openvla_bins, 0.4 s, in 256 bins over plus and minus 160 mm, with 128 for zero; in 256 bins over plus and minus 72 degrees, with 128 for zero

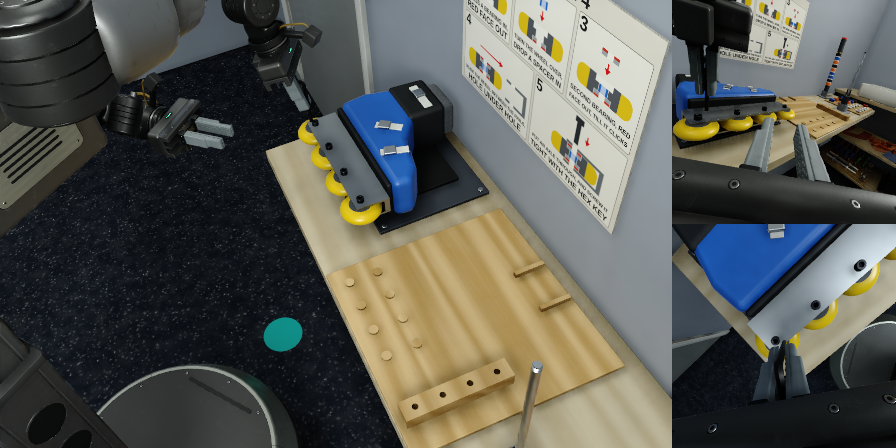R -61 -225 1183, 38 64 67, -14 75 -64, 5. L -203 -156 1145, 91 23 -36, -40 72 -57, 24. Camera 1605, -13 -66 -74

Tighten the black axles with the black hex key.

132 122 137 128 128 128 1 128 128 128 128 128 128 55
